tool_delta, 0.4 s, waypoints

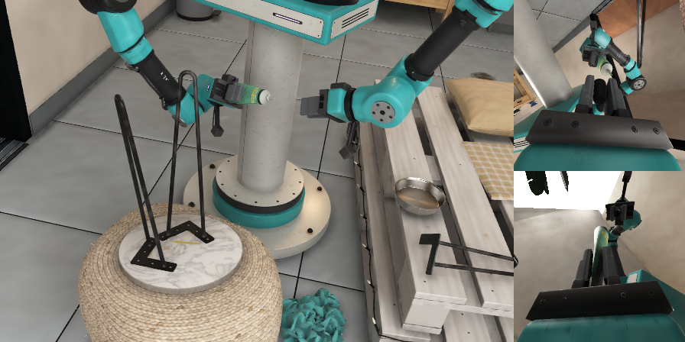R 15 593 1132, 56 -39 -73, 80 47 36, 14. L 167 549 1010, -76 41 50, -65 -52 -56, 20. Camera 1221, 5 59 81, 100 -9 0

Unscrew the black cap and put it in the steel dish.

R515513503494507478498 L509397481488533474494
